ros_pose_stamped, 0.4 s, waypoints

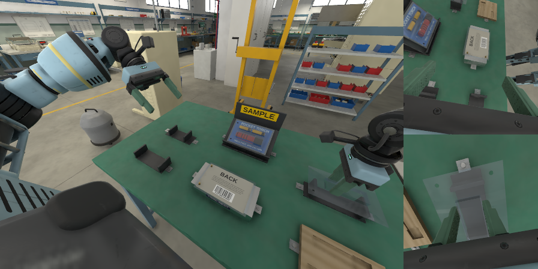R 586 -171 910, 0 0 -100, 100 1 0, 38. L 474 349 1086, -2 -76 -65, -100 1 2, 110. Base. Camera 204 45 1269, 66 41 -63, 53 -85 0
right_pose: {position: {x: 0.5863, y: -0.1713, z: 0.9102}, orientation: {x: -0.705, y: -0.709, z: -0.001, w: 0.000}}
right_gripper: {position: 0.0380}
left_pose: {position: {x: 0.4740, y: 0.3485, z: 1.0857}, orientation: {x: 0.642, y: -0.642, z: 0.291, w: 0.303}}
left_gripper: {position: 0.1100}
base: {forward: 0.0000, left: 0.0000, turn_left: 0.000}

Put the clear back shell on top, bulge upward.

right_pose: {position: {x: 0.5510, y: -0.1026, z: 0.9338}, orientation: {x: -0.705, y: -0.709, z: 0.000, w: 0.001}}
right_gripper: {position: 0.0346}
left_pose: {position: {x: 0.4739, y: 0.3487, z: 1.0857}, orientation: {x: 0.642, y: -0.642, z: 0.291, w: 0.303}}
base: {forward: -0.0002, left: 0.0000, turn_left: 0.000}
